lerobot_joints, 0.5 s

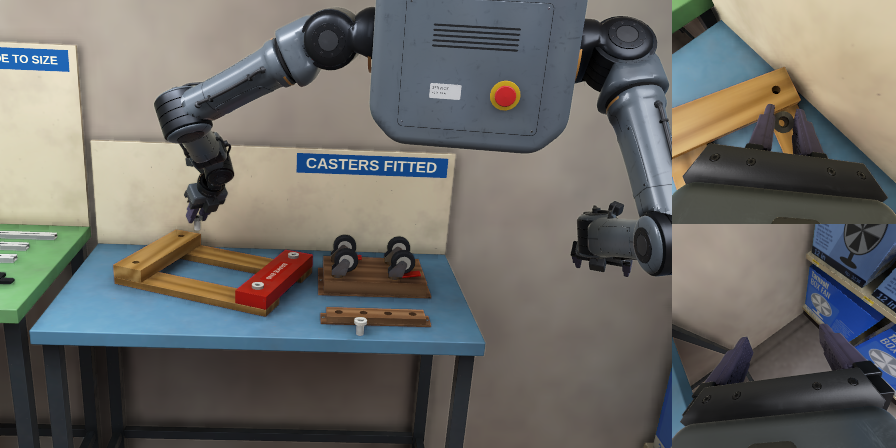R joints -46 14 -3 124 24 -33 -168, 315 -356 159, 71 -28 -65, -34 -94 4, 94. L joints 0 63 -22 77 -22 -36 -79, 462 660 129, 44 43 -79, 71 -71 0, 28. Torso joints 606. Base. Camera -1250 47 761, 93 13 -34, 15 -99 5
{"right_j1.pos": -45.5, "right_j2.pos": 14.0, "right_j3.pos": -3.4, "right_j4.pos": 124.4, "right_j5.pos": 24.2, "right_j6.pos": -33.4, "right_j7.pos": -167.7, "right_grip.pos": 100, "left_j1.pos": -0.4, "left_j2.pos": 62.6, "left_j3.pos": -21.7, "left_j4.pos": 76.8, "left_j5.pos": -21.9, "left_j6.pos": -36.2, "left_j7.pos": -78.7, "left_grip.pos": 29, "t1.pos": 606.3, "forward.pos": 0.0, "left.pos": 0.0, "turn_left.pos": 0.0}

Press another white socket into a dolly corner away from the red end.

{"right_j1.pos": -45.5, "right_j2.pos": 14.1, "right_j3.pos": -3.4, "right_j4.pos": 124.4, "right_j5.pos": 24.2, "right_j6.pos": -33.3, "right_j7.pos": -167.7, "right_grip.pos": 100, "left_j1.pos": 4.3, "left_j2.pos": 60.3, "left_j3.pos": -23.1, "left_j4.pos": 68.5, "left_j5.pos": -21.5, "left_j6.pos": -32.5, "left_j7.pos": -82.7, "left_grip.pos": 0, "t1.pos": 606.3, "forward.pos": 0.0, "left.pos": 0.0, "turn_left.pos": 0.0}
